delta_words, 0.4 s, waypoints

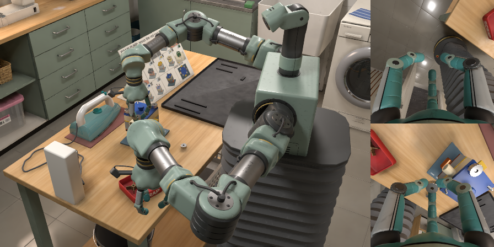R -189 884 1324, 0 100 0, 27 0 96, 19, tips 0 -18 146, 15 9 146, -16 9 146. L -99 835 810, 0 100 0, -49 0 87, 37, tips 0 27 146, 23 -13 146, -23 -13 146. Base. Camera 1060, 0 57 82, 100 0 0

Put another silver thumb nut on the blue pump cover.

R left 27 up 27 away 102 ccw 49 close 15t500514493i483490490m517489490 L right 0 tipaway 0t500499500i500500500m500501500 B500500500
